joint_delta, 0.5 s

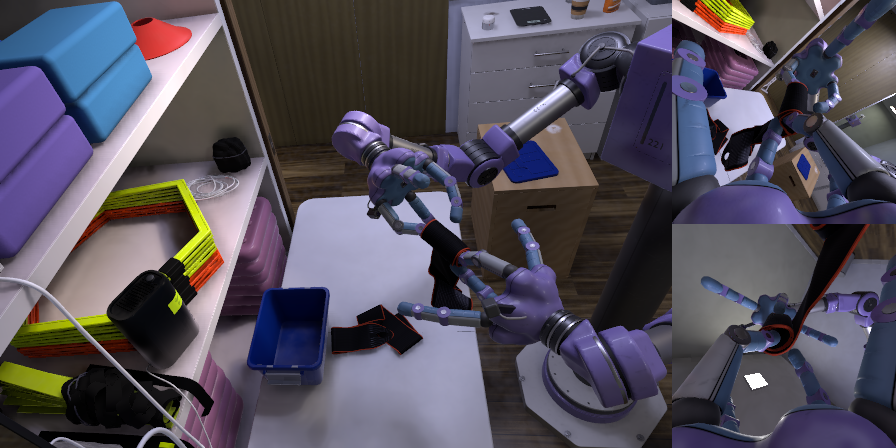R joints 54 14 75 138 -127 -75, 680 -119 561, 0 98 -22, -92 8 37, 24, tips 0 -21 179, 146 0 157, 0 22 179, -146 0 157. L joints 51 -5 72 116 -114 165, 700 -50 527, 0 -99 -14, 7 -14 99, 1, tips 0 10 181, 131 0 169, 4 -10 184, -130 0 169. Camera 1078 303 1140, -30 -66 -69, -83 54 -15

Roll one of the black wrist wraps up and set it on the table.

R488503502503496175490t500504500i500500501m500494500r500500500 L500500500500500500499t500491495i500500500m496513494r501500501
